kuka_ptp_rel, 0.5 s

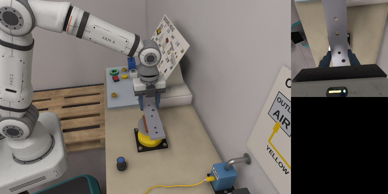R joints 18 15 103 0 62 87, 523 -149 148, 0 0 -100, 97 -26 0, 50. Torso joints 433. Camera 267 -688 673, 32 71 -63, 91 -42 -2

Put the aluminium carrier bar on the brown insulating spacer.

PTP_REL {A1 -0.05, A2 0.36, A3 0.82, A4 -0.01, A5 -1.17, A6 0.06}
GRIP(39.9)
